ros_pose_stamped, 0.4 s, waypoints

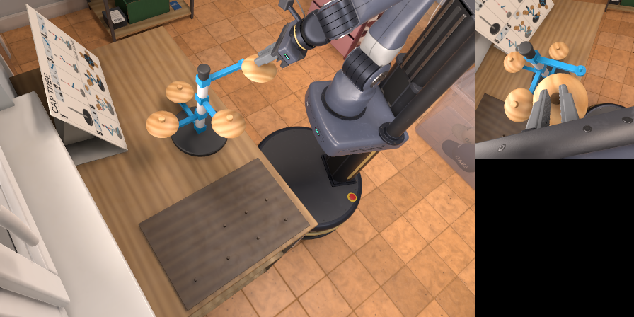R 426 32 370, 50 -33 -80, -54 -84 1, 16. Base. Camera 707 644 1005, -21 -45 -87, -97 20 13
pose: {position: {x: 0.4265, y: 0.0324, z: 0.3701}, orientation: {x: 0.910, y: -0.265, z: 0.303, w: 0.094}}
gripper: {position: 0.0163}
base: {forward: 0.0000, left: 0.0000, turn_left: 0.000}

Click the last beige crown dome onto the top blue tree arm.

pose: {position: {x: 0.4362, y: -0.0106, z: 0.3667}, orientation: {x: 0.910, y: -0.266, z: 0.304, w: 0.091}}
gripper: {position: 0.0079}
base: {forward: 0.0000, left: 0.0001, turn_left: 0.000}
